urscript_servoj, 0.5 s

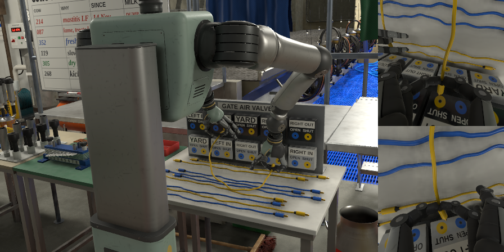R joints 79 25 -124 75 -32 -7 53, 621 -142 41, 27 18 -95, 0 98 19, 0, tips 0 -13 129, 23 76 145, 0 5 134, -23 77 145. L joints 78 28 -97 85 -58 -17 55, 628 89 160, 28 -18 -94, -2 98 -19, 1, tips 0 12 129, 23 -78 145, 0 -7 131, -23 -78 146. Torso joints 860. Base. Camera -842 -633 668, 83 49 -27, 50 -87 -6
servoj([1.3803, 0.4382, -2.1605, 1.3150, -0.5641, -0.1212, 0.9290]) # right
rq_move(255) # right
set_thumb([0.000, -0.013, 0.129]) # right
set_index([0.023, 0.076, 0.145]) # right
set_middle([0.000, 0.005, 0.134]) # right
set_ring([-0.023, 0.077, 0.145]) # right
servoj([1.3639, 0.4915, -1.6930, 1.4759, -1.0066, -0.2907, 0.9518]) # left
rq_move(252) # left
set_thumb([0.000, 0.012, 0.129]) # left
set_index([0.023, -0.078, 0.145]) # left
set_middle([0.000, -0.007, 0.131]) # left
set_ring([-0.023, -0.078, 0.146]) # left
set_torso([0.860])
set_base([0.000, 0.000, 0.0000])

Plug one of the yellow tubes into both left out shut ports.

servoj([1.3518, 0.3952, -2.1130, 1.1979, -0.6096, -0.1107, 1.0180]) # right
set_thumb([0.000, 0.000, 0.122]) # right
set_index([0.023, 0.077, 0.145]) # right
set_middle([0.000, -0.018, 0.116]) # right
set_ring([-0.023, 0.078, 0.145]) # right
servoj([1.3723, 0.4667, -1.6916, 1.3921, -0.9975, -0.2501, 0.8886]) # left
rq_move(255) # left
set_thumb([0.000, 0.000, 0.122]) # left
set_middle([0.000, 0.012, 0.118]) # left
